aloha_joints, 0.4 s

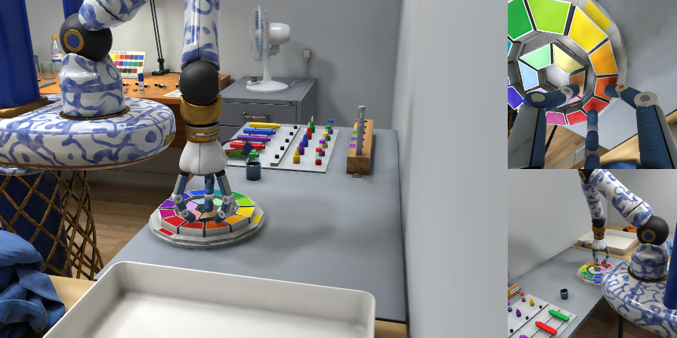R joints -2 47 -38 120 56 33 3, 398 -196 832, 0 0 -100, 18 -98 0, 43, tips 0 -30 147, 25 14 146, -25 15 146. Torso joints 575. Base. Camera 717 -1038 1253, -24 91 -35, 97 25 -1
[-0.032, 0.820, -0.664, 2.090, 0.969, 0.578, 0.050, 0.30, 0.000, -0.030, 0.147, 0.025, 0.014, 0.146, -0.025, 0.015, 0.146, 0.575, 0.000, 0.000, 0.000]

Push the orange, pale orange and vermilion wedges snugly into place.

[-0.005, 0.888, -0.630, 2.045, 0.983, 0.579, 0.055, 0.30, 0.000, -0.030, 0.147, 0.025, 0.014, 0.146, -0.025, 0.015, 0.147, 0.574, 0.000, 0.000, 0.000]
